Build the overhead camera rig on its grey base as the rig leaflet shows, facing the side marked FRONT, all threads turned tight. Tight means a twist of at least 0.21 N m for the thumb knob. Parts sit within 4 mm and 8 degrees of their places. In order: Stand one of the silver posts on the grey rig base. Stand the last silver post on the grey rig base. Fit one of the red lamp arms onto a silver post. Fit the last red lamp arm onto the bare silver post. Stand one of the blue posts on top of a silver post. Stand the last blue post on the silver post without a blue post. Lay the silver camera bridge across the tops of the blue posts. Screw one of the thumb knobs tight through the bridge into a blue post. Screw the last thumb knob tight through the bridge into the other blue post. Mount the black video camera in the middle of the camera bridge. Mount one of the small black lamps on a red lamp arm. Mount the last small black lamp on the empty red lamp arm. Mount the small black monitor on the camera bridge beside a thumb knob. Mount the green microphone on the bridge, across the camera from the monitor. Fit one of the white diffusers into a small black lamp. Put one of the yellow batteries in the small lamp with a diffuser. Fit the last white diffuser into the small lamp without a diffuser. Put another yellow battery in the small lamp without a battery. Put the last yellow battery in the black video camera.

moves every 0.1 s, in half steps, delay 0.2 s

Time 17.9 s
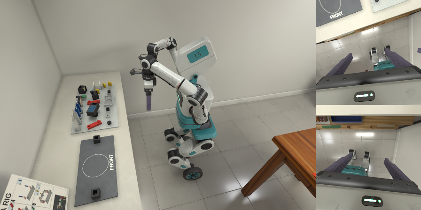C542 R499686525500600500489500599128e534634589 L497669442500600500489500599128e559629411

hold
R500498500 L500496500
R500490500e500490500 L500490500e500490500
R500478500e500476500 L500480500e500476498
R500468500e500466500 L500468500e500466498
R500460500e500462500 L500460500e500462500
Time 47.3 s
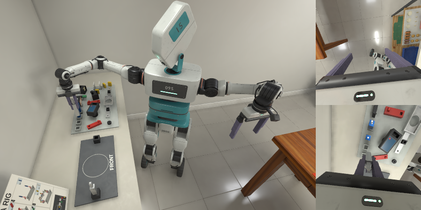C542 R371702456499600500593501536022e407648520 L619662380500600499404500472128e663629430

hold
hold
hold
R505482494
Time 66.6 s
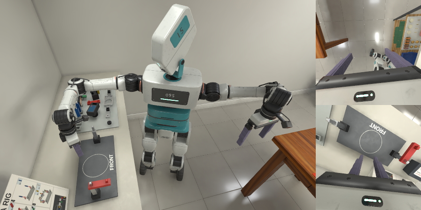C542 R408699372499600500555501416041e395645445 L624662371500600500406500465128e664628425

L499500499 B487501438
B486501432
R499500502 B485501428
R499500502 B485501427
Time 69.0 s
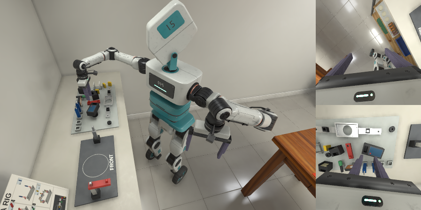C542 R385704490500600500509500400041e421645553 L562662352500600500403500525128e626628373

R492534603500478500500
R494528585500482500500
R497522561502486500500
R499522535502492500500
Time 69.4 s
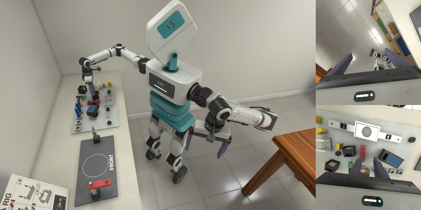C542 R383712514500600499526500404041e433644568 L562662352500600500403500525128e626628373

R499520516
R499516504
R500510500500500500500
R500506498
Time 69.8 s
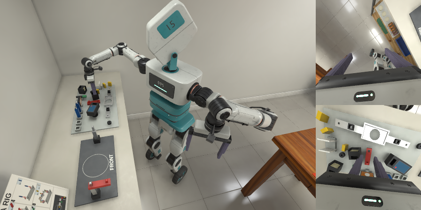C542 R383716520500600500531500405041e438643572 L562662352500600500403500525128e626628373

R500504500
hold
hold
hold
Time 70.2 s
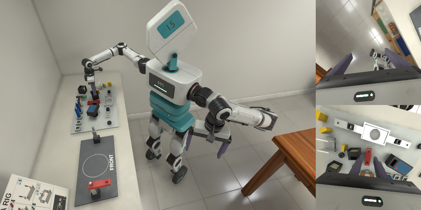C542 R383718520500600500532500405041e437643571 L562662352500600500403500525128e626628373

R500518498
R499536496
R499542496
R498542498
R500540500
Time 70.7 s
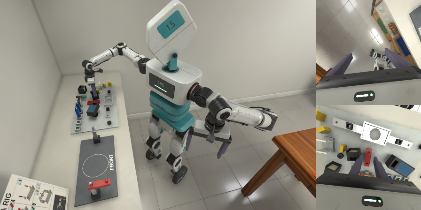C542 R383722520500600500531500405041e437643571 L562662352500600500403500525128e626628373

R500540500
R500540498
R500540498
R500538500
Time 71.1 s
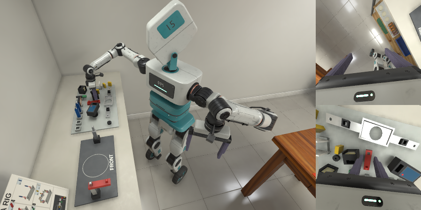C542 R383731520500600500531500405041e435643569 L562662352500600500403500525128e626628373

R500538502
R500532500
R502526500
R500514500
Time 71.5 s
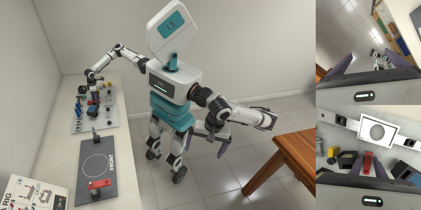C542 R383740520500600500531500405041e433644568 L562662352500600500403500525128e626628373

hold
hold
R500500500500500500460
hold
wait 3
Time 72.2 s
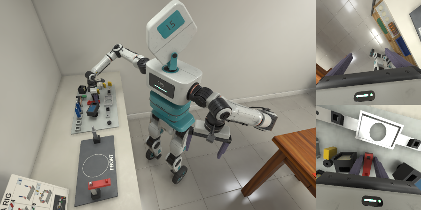C542 R383743520500600500531500405041e432644567 L562662352500600500403500525128e626628373

hold
hold
hold
R500476500
R500452500
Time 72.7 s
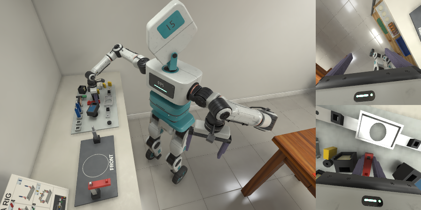C542 R383743520500600500531500405029e432644567 L562662352500600500403500525128e626628373

R500428500e515498517
R500412500e517500516
R500404500e516500514
R500404498500498498500
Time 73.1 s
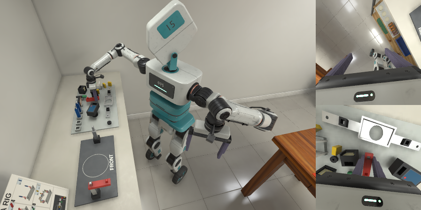C542 R383731520500600500531500405029e435644569 L562662352500600500403500525128e626628373

R504406489500490498500
R507414475500478500500
R514434452500456500500
R522456427500436498500
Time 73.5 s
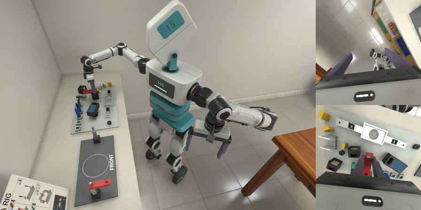C542 R383710518500600500537500407029e437643571 L562662352500600500403500525128e626628373

R526474409502422498500
R530486400500412500500
R532492396498408500500
R532492396500408500500
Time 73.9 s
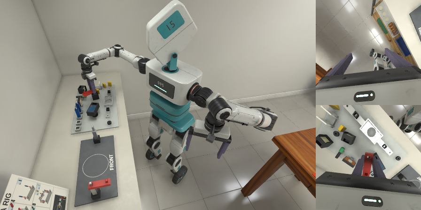C542 R388701501500600501578500438029e430644564 L562662352500600500403500525128e626628373

R531490394500408500500e454500427 Le500500500
R530490396498408500500
R530490396498408500500
R532492396498408500500
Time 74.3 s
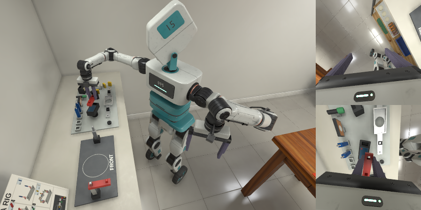C542 R395699478500600501600500505029e419645550 L562662352500600500403500525128e626628373

R530490396498408500500
R530490396500408500500
R530490396500408500500
R530490396498408500500e492490404
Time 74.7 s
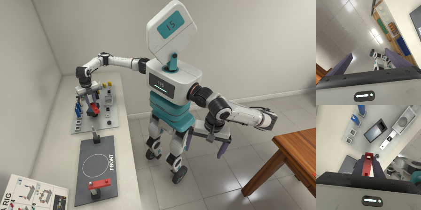C542 R402697455500600500572500569029e412646530 L562662352500600500403500525128e626628373

R530492400498412500500e499488408 Le500498500
R528492406498416502500
R525492421498430502500
R518494443498448500500
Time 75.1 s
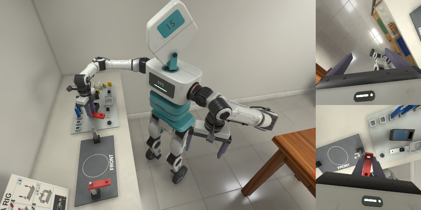C542 R409695432500600501511499599029e410644507 L562662352500600500403500525128e626628373

R511504466498466500500
R506512481498482500500
R502516492500494500500
R500512498
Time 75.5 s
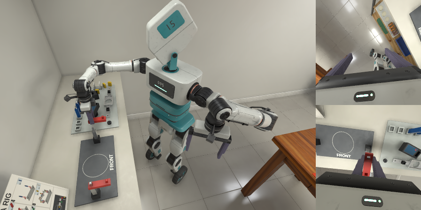C542 R413695421500600500476500597029e412643494 L562662352500600500403500525128e626628373

R500508500500500500500
hold
R500502502
hold
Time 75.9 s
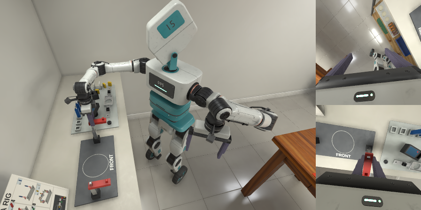C542 R413697420500600500474500597029e412644494 L562662352500600500403500525128e626628373

R500500500
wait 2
R500512500
R498524500
R498524500
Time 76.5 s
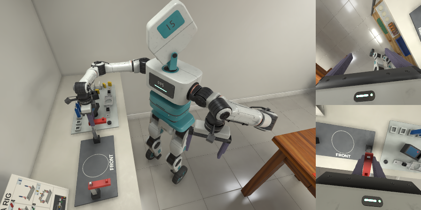C542 R413697420500600500475500597029e412645494 L562662352500600500403500525128e626628373

R500518500
R500516500
R500514500
R500514502
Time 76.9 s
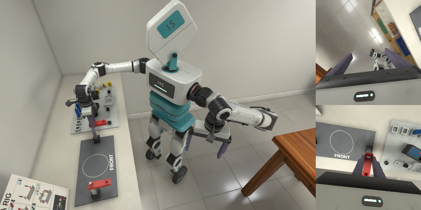C542 R413702420500600500475500597029e412647494 L562662352500600500403500525128e626628373

R500512502
R500508500
hold
hold
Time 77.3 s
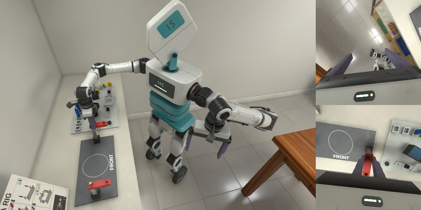C542 R413705420500600500475500597029e412648495 L562662352500600500403500525128e626628373

hold
R500512500
R500526500
R500532500
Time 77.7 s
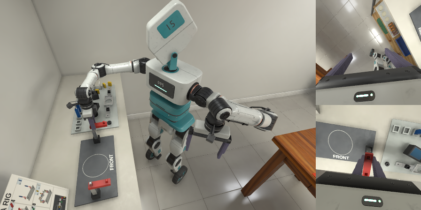C542 R413706420500600500475500597029e412648495 L562662352500600500403500525128e626628373

R500530500
R500526500
R500518500
hold
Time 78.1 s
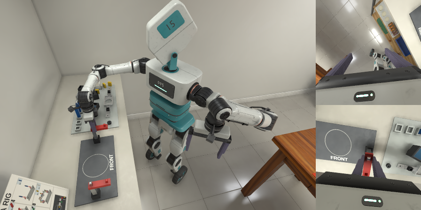C542 R413713420500600500475500597029e412651495 L562662352500600500403500525128e626628373

hold
hold
R500500500500500500517
hold
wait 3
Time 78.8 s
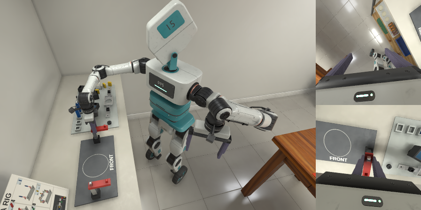C542 R413714420500600500475500597029e412652495 L562662352500600500403500525128e626628373

hold
R500488500
R500464500
R492446509500506500500
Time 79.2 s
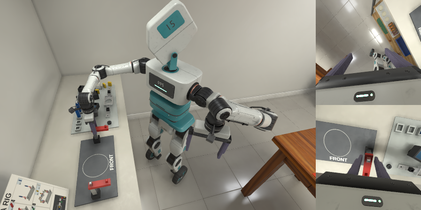C542 R413714420500600500475500597046e412652495 L562662352500600500403500525128e626628373

R479438520500518500500
R460452543500536500500
R437476564500554500500
R421494581500568500500
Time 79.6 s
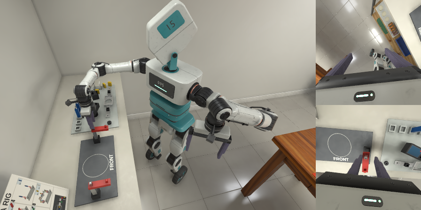C542 R409702423500600500484500599046e411648497 L562662352500600500403500525128e626628373

R411502591500578500500
R408502595500582500500
R408500595500582500500
R408500595502580500500
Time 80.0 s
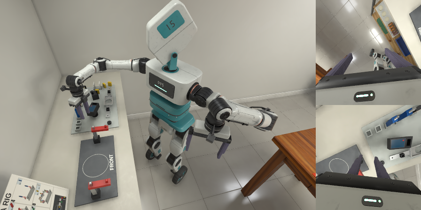C542 R391701442500600499538501592046e410647512 L562662352500600500403500525128e626628373

R409502593502578500500
R419502583502572500500
R432500569500560500500
R450502551500544502500
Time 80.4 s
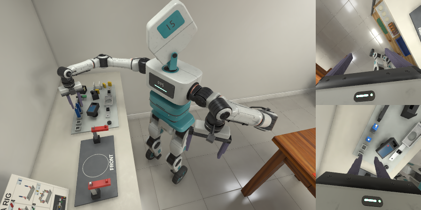C542 R371701463500600500585500553046e411647524 L562662352500600500403500525128e626628373

R471510531502526502500
R485514515502512502500
R493514505
R498510500
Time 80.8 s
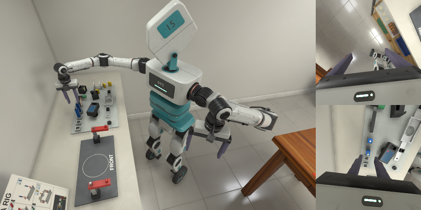C542 R362703473500600500596500526046e411647528 L562662352500600500403500525128e626628373

R502508498
R502504498500500500500
R500502500
hold
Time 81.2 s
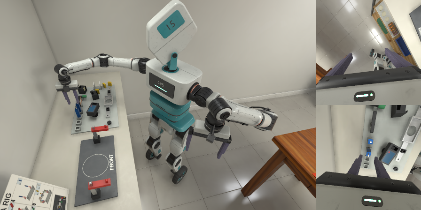C542 R362705473500600500597500526046e411648528 L562662352500600500403500525128e626628373

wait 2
R500500500
R500510500
R500526502
R500540502e501502506
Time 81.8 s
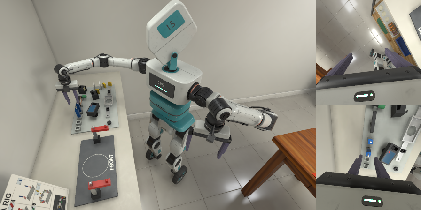C542 R361705473500600500597500526046e411648528 L562662352500600500403500525128e626628373

R502550502e501510504
R500554500e500516500
R500558500
R500554500
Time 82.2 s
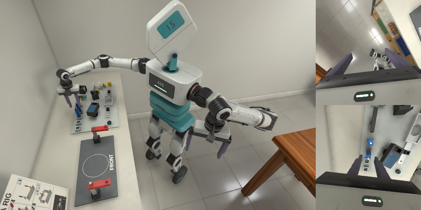C542 R362714473500600500597500526046e412649529 L562662352500600500403500525128e626628373

R500548500
R500540500
R500532500500500500500
R500520500
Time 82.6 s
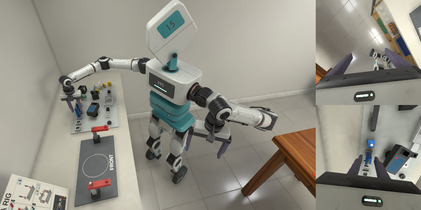C542 R362726473500600500597500526046e412653529 L562662352500600500403500525128e626628373

hold
hold
R500500500500500500460
R500500500500500500460
R500500500500500500460
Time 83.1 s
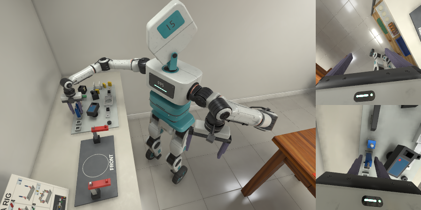C542 R361730473500600500597500526046e412654528 L562662352500600500403500525128e626628373

hold
hold
R500500500500500500476
hold
hold
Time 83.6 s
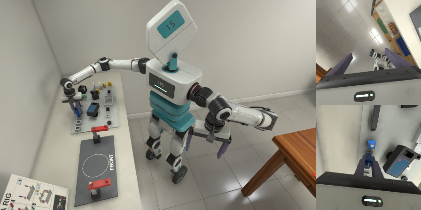C542 R362730473500600500597500526022e412654528 L562662352500600500403500525128e626628373

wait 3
R500476500
R500452500
R500426500
R500410500
R500404500
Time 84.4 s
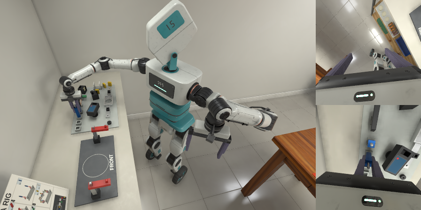C542 R361725473500600500597500526022e412653529 L562662352500600500403500525128e626628373

R500404498
R503404495500496498500
R509408486500490500500
R522422464502478500500
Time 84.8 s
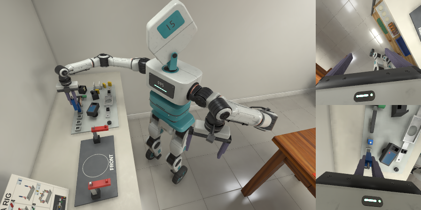C542 R361704473500600500597500526022e411647529 L562662352500600500403500525128e626628373

R536440438502464500500
R549466412502448500500
R559486396502436500500
R564494391502432500500
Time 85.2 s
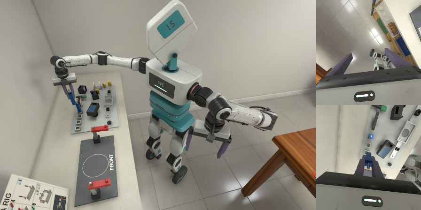C542 R366686465500600500591500542022e410641522 L562662352500600500403500525128e626628373

R564496393500434500500e503490429
R555496403500442500500e508488436
R546496418500452502500e509482440
R535498442498464500500e508480463
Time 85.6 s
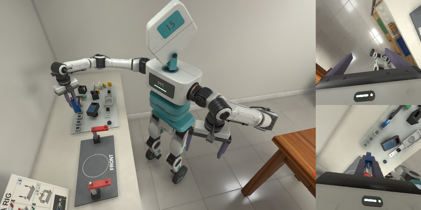C542 R380684442499600502559499581022e410639506 L562662352500600500403500525128e626628373

R520498465498478500500
R510498484498490500500
hold
hold
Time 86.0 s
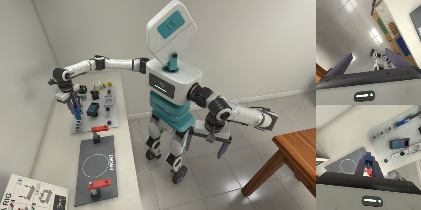C542 R388684428498600501534500594022e412636496 L562662352500600500403500525128e626628373

hold
B501500503
B503500513
B506500526
R501500496502500500500 B509500538
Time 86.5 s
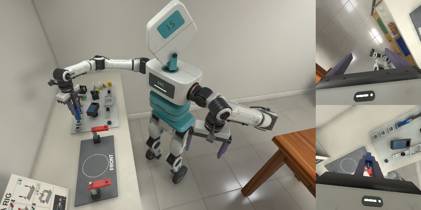C542 R388684427498600500533500595022e412636496 L563662352500600500403500524128e626628374

L502500499 B512501549
B515501559
R501498498 B516501566
L502502501 B517501571
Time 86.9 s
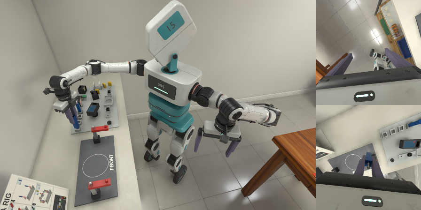C542 R393684407498600501522500598022e408636478 L574662352500600500401500513128e635628381

R503498499499498502500 B517501573
B517501572
B516501569
B515501563
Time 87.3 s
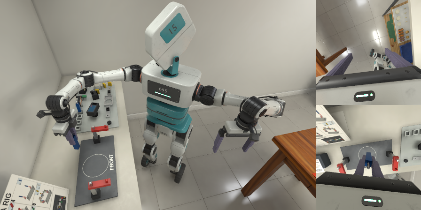C542 R407684371497600500500500600022e408636443 L597662357500600500400500492128e650629398

R499500502 B513501556
B511501546
L500498500 B508500534
L499498499 B505500521
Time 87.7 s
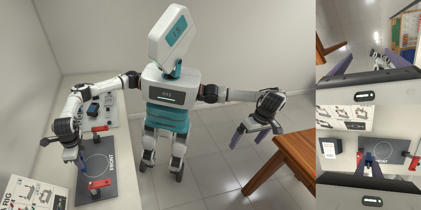C542 R428684342497600500480500598022e413636413 L616662365500600500404500472128e660629416

R497500503499502499500 B502500509
L497500500
R499498501
hold
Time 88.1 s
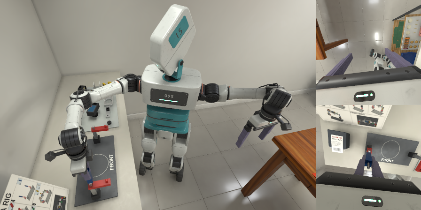C542 R436684332497600499473500596022e417636402 L623662369500600500406500465128e663628423

hold
R500500500
hold
hold
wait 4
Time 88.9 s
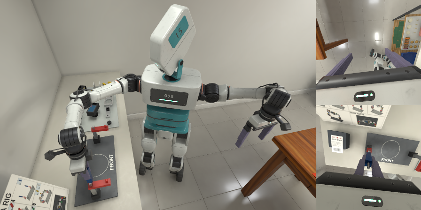C542 R436684332498600499474500596022e416636403 L622662369500600500406500465128e663628423

hold
R494512503
R490524504500502500500
R491524503
R497518500
R500514500
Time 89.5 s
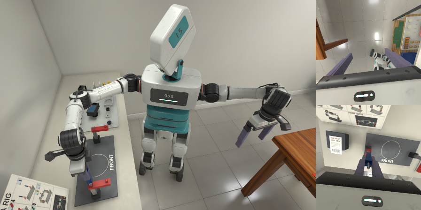C542 R434687333498600499475500597022e415637403 L622662369500600500406500465128e663628423

R500514500
R500514500
R500514500
hold
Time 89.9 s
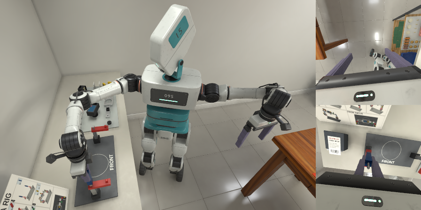C542 R434691333497600499475500597022e415639404 L622662369500600500406500465128e663628423

hold
hold
hold
R500510500
R500520500
